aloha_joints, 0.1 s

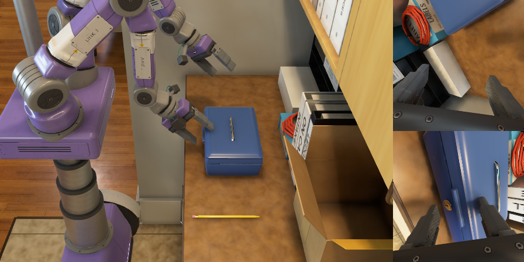R joints -34 50 -22 139 20 -48 88, 447 -84 68, 73 0 -69, 69 0 73, 64. L joints -49 36 -47 129 -13 -18 73, 514 110 178, 71 -9 -70, -52 61 -60, 94. Torso joints 337. Camera 413 -1118 926, 1 77 -64, 100 -1 1
[-0.854, 0.626, -0.824, 2.252, -0.226, -0.323, 1.279, 1.00, -0.601, 0.879, -0.391, 2.432, 0.354, -0.836, 1.536, 0.68, 0.337]

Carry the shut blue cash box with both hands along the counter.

[-0.864, 0.643, -0.821, 2.248, -0.211, -0.327, 1.283, 1.00, -0.628, 0.831, -0.419, 2.448, 0.346, -0.777, 1.477, 0.66, 0.337]
